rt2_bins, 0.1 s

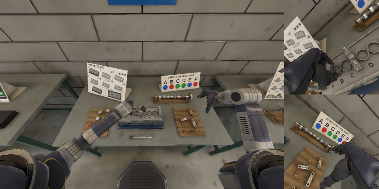R 467 -391 247, 0 0 -100, 100 0 0, 96, tips 15 -12 123, 21 106 124, 4 106 125, -13 107 122, -28 104 102. L 483 82 127, 1 2 -100, -100 -1 -1, 14, tips 16 -26 124, 16 -66 125, 6 -45 63, -10 -43 56, -22 -42 51. Base. Head 0 49. Camera 111 -1 743, 66 0 -75, 0 -100 0

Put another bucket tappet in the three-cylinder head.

0 128 128 128 128 128 128 0 128 128 128 128 128 128 128 128 128 128 128 128 128 128 128 128 128 125 128 128 128 255 128 128 128 128 128 128 128 128 128 128 128 128 128 128 128 128 128 128 128 128
